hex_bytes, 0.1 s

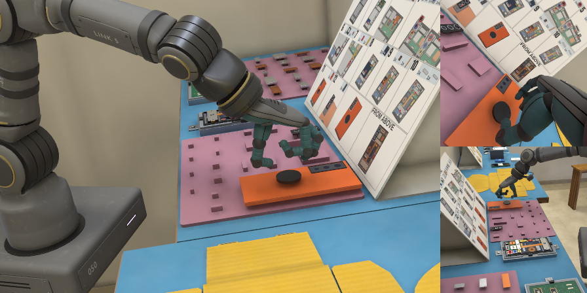R 53 306 618, 1 100 0, 100 -1 6, 25, tips 14 13 91, 14 65 91, 5 36 62. Base. Camera 352, -6 39 92, 99 14 0

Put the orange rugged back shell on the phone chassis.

7FB7FC82E800800800B25800800800800800800800800800800800800
